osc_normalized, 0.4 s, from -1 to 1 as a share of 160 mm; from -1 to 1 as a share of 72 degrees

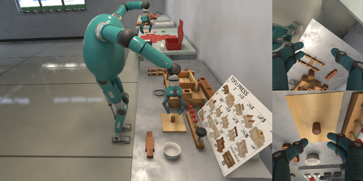R 445 -656 827, 1 -33 -94, 100 -2 1, 42, tips 0 -30 145, 12 29 147, -12 29 147. L 310 333 1068, 0 0 -100, 86 51 0, 60, tips 0 39 146, 12 -38 147, -12 -38 147. Base. Camera 290 -1419 1418, -6 86 -51, 100 4 -5

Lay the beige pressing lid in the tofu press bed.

[-0.017, -0.001, -0.232, 0.000, 0.000, 0.000, 0.35, 0.000, 0.000, 0.000, 0.000, 0.000, 0.000, 0.000, 0.000, 0.000, 0.000, 0.000, 0.000, 0.000, 0.000, 0.000, 0.04, 0.000, 0.000, 0.000, 0.000, 0.000, 0.000, 0.000, 0.000, 0.000, 0.000, 0.000, 0.000]
